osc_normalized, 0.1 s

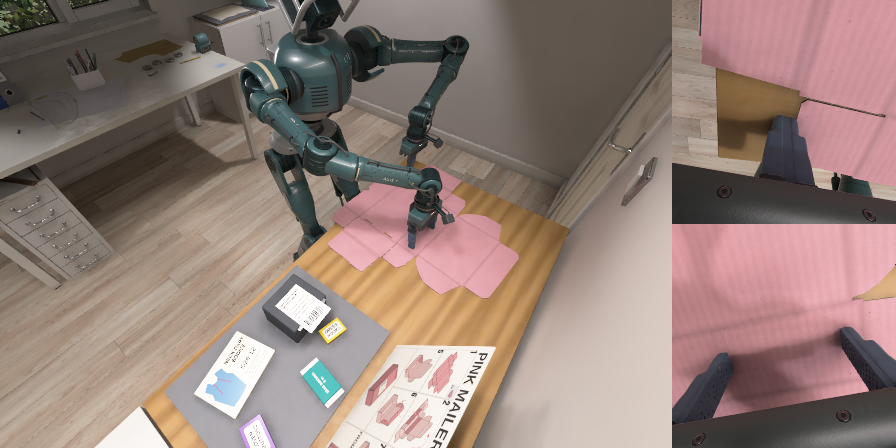R 604 -53 836, 12 1 -99, 8 -100 0, 100. L 356 185 833, 1 1 -100, 7 -100 -1, 0. Base. Camera 902 -662 1621, -50 42 -76, 66 75 -1

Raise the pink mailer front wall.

[0.000, 0.000, 0.000, 0.000, -0.001, 0.034, -0.82, -0.039, -0.049, -0.001, -0.005, -0.001, 0.046, 1.00, 0.000, 0.000, 0.000]
